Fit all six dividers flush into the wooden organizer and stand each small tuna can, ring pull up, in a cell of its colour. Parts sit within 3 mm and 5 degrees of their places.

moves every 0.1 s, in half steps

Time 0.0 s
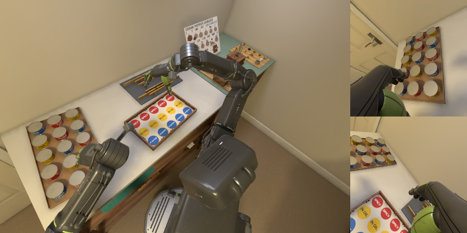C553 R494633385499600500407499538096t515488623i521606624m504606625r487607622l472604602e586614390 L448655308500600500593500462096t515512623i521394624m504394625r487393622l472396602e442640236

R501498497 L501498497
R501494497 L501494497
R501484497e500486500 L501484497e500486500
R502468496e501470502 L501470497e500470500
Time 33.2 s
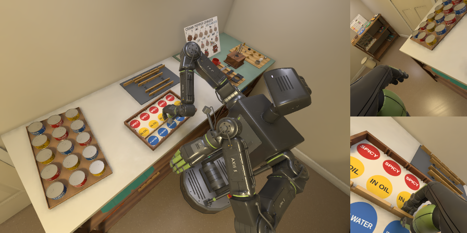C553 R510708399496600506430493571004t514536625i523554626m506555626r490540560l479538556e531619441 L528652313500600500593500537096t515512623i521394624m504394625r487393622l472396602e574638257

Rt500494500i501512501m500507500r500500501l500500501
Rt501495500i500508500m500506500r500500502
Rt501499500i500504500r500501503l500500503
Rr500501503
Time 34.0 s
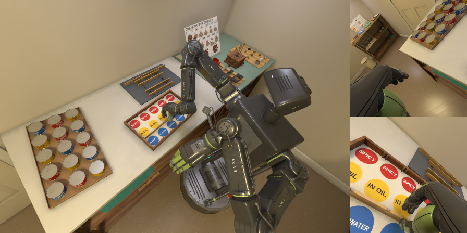C553 R509702401496600506430493571016t515532625i523562626m506562625r490541565l479539559e535617444 L528652313500600500593500537096t515512623i521394624m504394625r487393622l472396602e574638257

R467470579495500496500r500499501
R454482608494502494500
R448492622493502495500
R449496624494500497500e581638604
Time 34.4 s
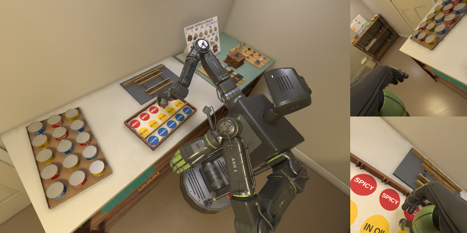C553 R501699421501600501430500572016t515532625i523562626m506562625r490540566l479539560e551631469 L528652314500600500593500537096t515512623i521394624m504394625r487393622l472396602e574638257

R451498619495500496500e566672575
R451498611497500495500e548674539
R455500609497500495500e535634512
R453498619497502495500e527582503
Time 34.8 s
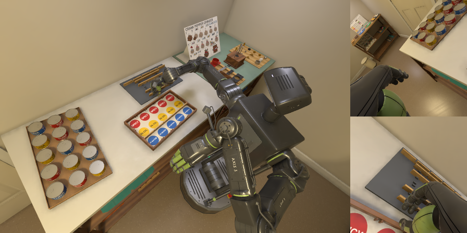C553 R490699445506600495430507571016t515532625i523562626m506562625r490540566l479539560e562664479 L528652313500600500593500537096t515512623i521394624m504394625r487393622l472396602e574638257

R452498625495502496500e516542500
R449494627495502496500e505506501
R449496627495502496500
R446494626495502496500
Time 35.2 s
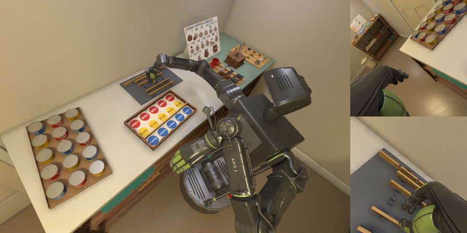C553 R479700471511599489431515571016t515532625i523562626m506562625r490540566l479539560e563667479 L528652313500600500593500537096t515512623i521394624m504394625r487393622l472396602e574638257

R447494621495500496500
R454494608496500498500
R461496592497502499500
R468494569
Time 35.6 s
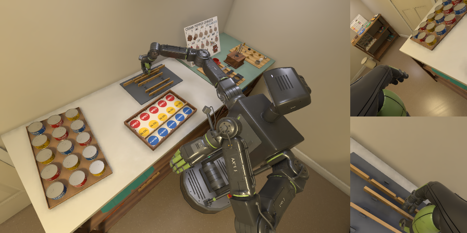C553 R470701494516597484432523570016t515532625i523562626m506562625r490540566l479539560e556646476 L528652313500600500593500537096t515512623i521394624m504394625r487393622l472396602e574638257

R475494545501502502500
R484496521
hold
hold
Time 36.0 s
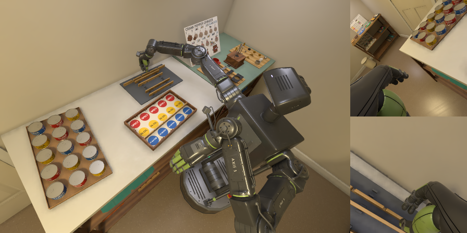C553 R467701500516597484433523570016t515532625i523562626m506562625r490540566l479539560e550641472 L527652313500600500593500537096t515512623i521394624m504394625r487393622l472396602e574638257

hold
R502506496497500495500
R500516493494500490500
R499518491
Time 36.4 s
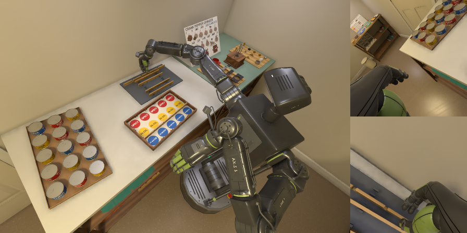C553 R467703500520596482434527570016t515532625i523562626m506562625r490540566l479539560e547640469 L528652313500600500593500537096t515512623i521394624m504394625r487393622l472396602e574638257

R501514495
R503514498500500500500
R504516500
R502510499
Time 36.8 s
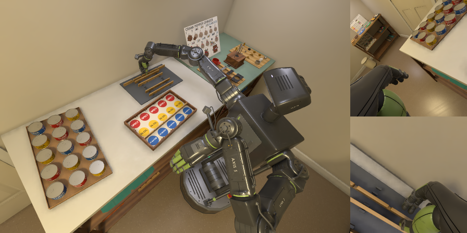C553 R467707499521596482434528570016t515532625i523562626m506562625r490540566l479539560e546642469 L528652313500600500593500537096t515512623i521394624m504394625r487393622l472396602e574638257

R502504499
R502500499
R503500498
R503500498
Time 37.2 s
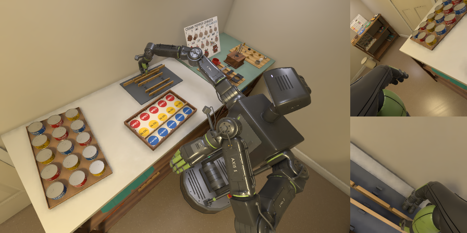C553 R466708499521596481434528570016t515532625i523562626m506562625r490540566l479539560e545642468 L528652313500600500593500537096t515512623i521394624m504394625r487393622l472396602e574638257

hold
hold
hold
Rt500506500i500493500m500495500
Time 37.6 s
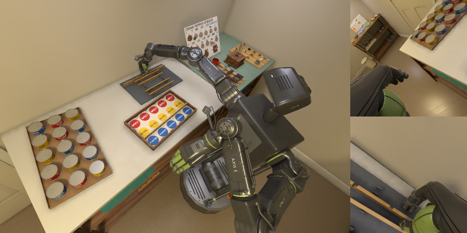C553 R466708499521596481434528570016t515532625i523562626m506562625r490540566l479539560e545642468 L528652313500600500593500537096t515512623i521394624m504394625r487393622l472396602e574638257

hold
Rt500507499i500493499m500495499
Rt500506499i500493499m500494499
Rt500501500i500498500m500495500
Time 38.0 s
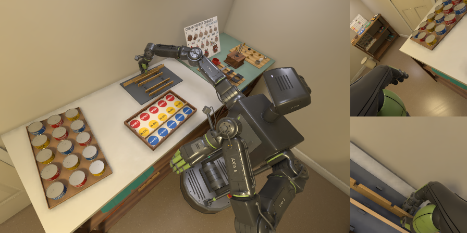C553 R466708499521596482434528570004t515537625i524555626m506557625r490540566l479539560e545642468 L528652313500600500593500537096t515512623i521394624m504394625r487393622l472396602e574638257

Rt500501499i500498499m500501500
Rt500507498i499497499m500500499r500500499
Rt501512496i499495498m500498498r500500497l500500497
Rt501513496i498494498m500495498l501500497
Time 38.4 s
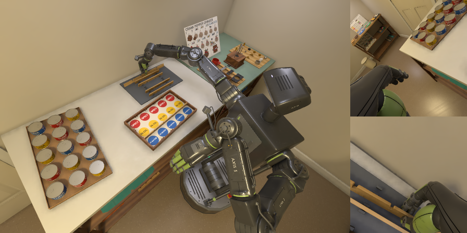C553 R466708499521596482434528570003t515538624i524555626m506556625r490540565l479539559e545642468 L528652313500600500593500537096t515512623i521394624m504394625r487393622l472396602e574638257

Ri498493497r500500497
Rr500500497l501501498
Rl500500498
Rr500500497l500500498
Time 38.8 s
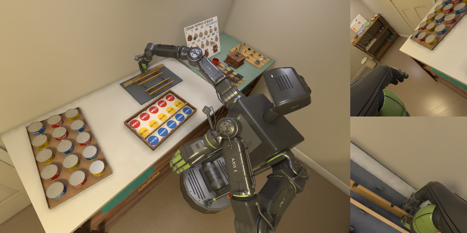C553 R466708499521596482434528570002t515538624i524554626m506556625r490540561l479540555e545642468 L528652313500600500593500537096t515512623i521394624m504394625r487393622l472396602e574638257

Rr500500497l500500498
hold
Rr500501498l500501498
hold
hold
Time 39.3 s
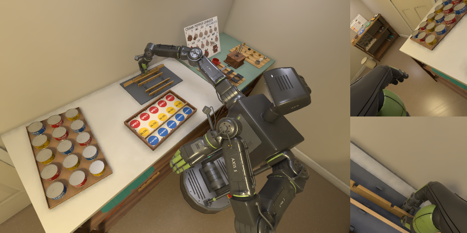C553 R466708499521596482434528570002t515538624i524554626m506556625r490541558l479540553e545642468 L528652313500600500593500537096t515512623i521394624m504394625r487393622l472396602e574638257

Rr499501499l501500502
hold
hold
Rr500500499l501499501
hold
Rl501499501
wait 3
R505484497
R505468497
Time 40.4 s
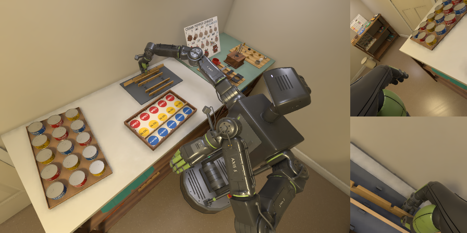C553 R466707499521596482434527570002t515538624i524554626m506556625r490541557l479539555e545642468 L528652313500600500593500537096t515512623i521394624m504394625r487393622l472396602e574638257

R505446497
R507434489
R518446464503500501500e535498524
R530468436505498504500e556526544
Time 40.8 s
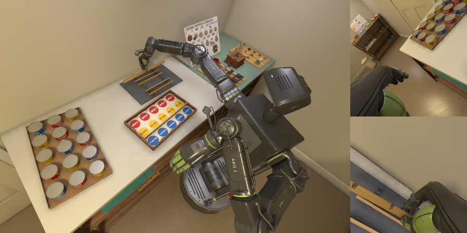C553 R468696494520597483434526570002t515538624i524554626m506556625r490541557l479539555e549639471 L528652313500600500593500537096t515512623i521394624m504394625r487393622l472396602e574638257

R535480420506498506500e553552543
R539490404507498508500
R543496390509500508500
R545498382509500508500
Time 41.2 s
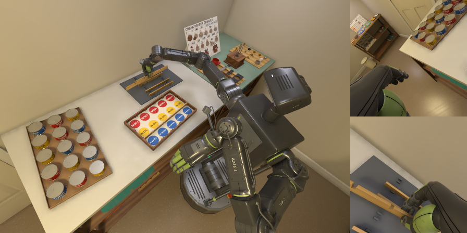C553 R475694474513599490431516571002t515538624i524554626m506556625r490541557l479539555e559654478 L528652314500600500593500537096t515512623i521394624m504394625r487393622l472396602e574638257

R546498379508498507500
R547500381507498508500
R547502381507498508500
R544502380508498507500
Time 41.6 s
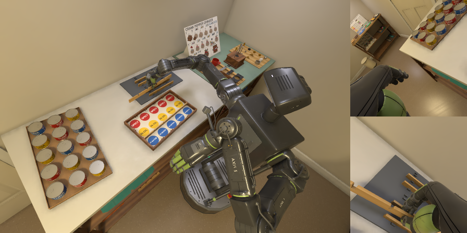C553 R484694449505600497430506571002t515538624i524554626m506556625r490541557l479539555e560658479 L528652313500600500593500537096t515512623i521394624m504394625r487393622l472396602e574638257

R544502380507498505500e472390479
R545504377506498506500e457384458
R546506379506498506500
R543504394507498505500
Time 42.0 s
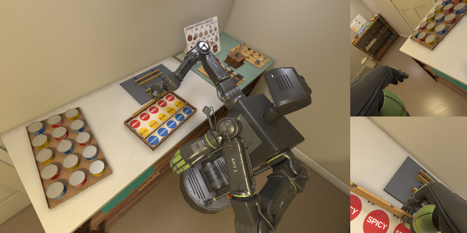C553 R492694425499600504429496570002t515538624i524554626m506556625r490541557l479539555e552633471 L528652313500600500593500537096t515512623i521394624m504394625r487393622l472396602e574638257

R537504412505500504500
R528504433502500503500
R520502454
R510500478
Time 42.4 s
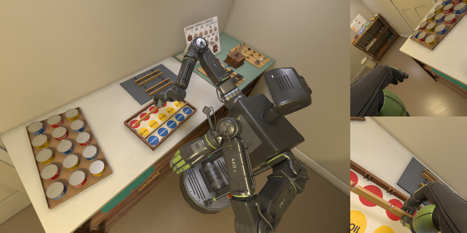C553 R496695413496600506429493570002t515538624i524554626m506556625r490541557l479539555e543622458 L528652313500600500593500537096t515512623i521394624m504394625r487393622l472396602e574638257

hold
hold
hold
R501516497503502498500
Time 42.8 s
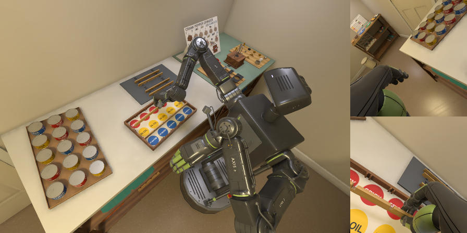C553 R496695413496600506429493570002t515538624i524554626m506556625r490541557l479539555e543621458 L528652313500600500593500537096t515512623i521394624m504394625r487393622l472396602e574638257

R500532496503504498500
R500528496
R502514499
R503506501
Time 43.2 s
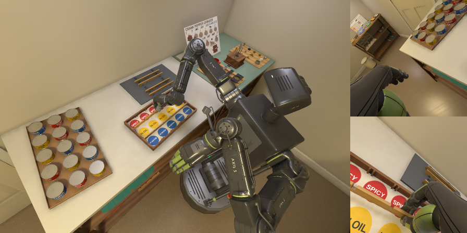C553 R496701412497600507430493571002t515538624i524554626m506556625r490541557l479539555e540622455 L527652313500600500593500537096t515512623i521394624m504394625r487393622l472396602e574638257

R504504500500500500500
R503502498
R502502499
hold
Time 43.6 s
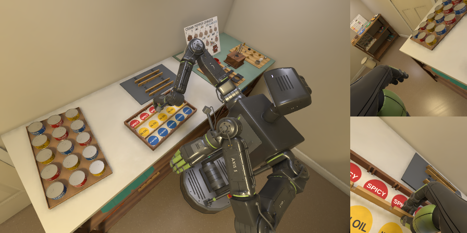C553 R496702412497600508430493571002t515538624i524554626m506556625r490541557l479539555e539622455 L528652313500600500593500537096t515512623i521394624m504394625r487393622l472396602e574638257

hold
hold
R502498496
R503498494
R501500495
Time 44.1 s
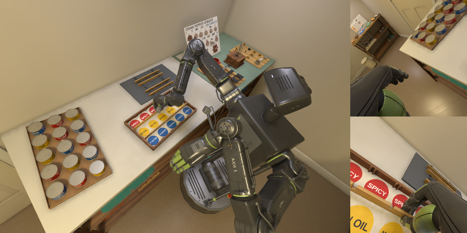C553 R496702412497600508430493571002t515538624i524554626m506556625r490541557l479539555e539622454 L528652313500600500593500537096t515512623i521394624m504394625r487393622l472396602e574638257

R501502497
R502502499
R502502499
R503502498
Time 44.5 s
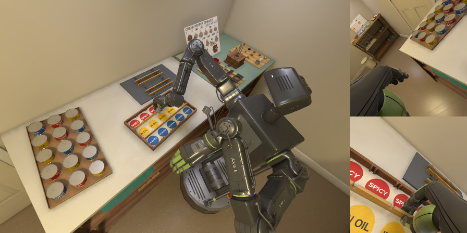C553 R496703412497600508430493571002t515538624i524554626m506556625r490541557l479539555e538622453 L528652313500600500593500537096t515512623i521394624m504394625r487393622l472396602e574638257

hold
hold
hold
R502504499502500499500
R503510501
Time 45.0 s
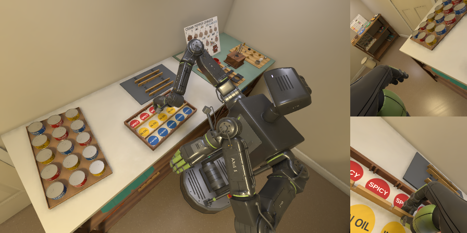C553 R496704412498600508430493571002t515538624i524554626m506556625r490541557l479539555e538622453 L528652313500600500593500537096t515512623i521394624m504394625r487393622l472396602e574638257

R503512501
R503512501
R502510499
R502506499
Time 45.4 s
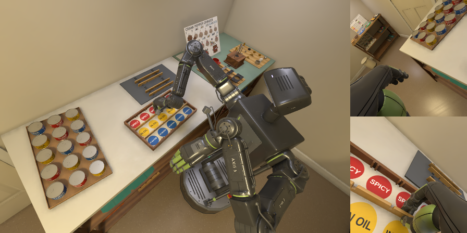C553 R496707412498600508430493571002t515538624i524554626m506556625r490541557l479539555e537623452 L528652313500600500593500537096t515512623i521394624m504394625r487393622l472396602e574638257

R502502499
hold
hold
Rt501506498i499497499m500498499l500500501
Rt500499500i500499500m500499500l500500501
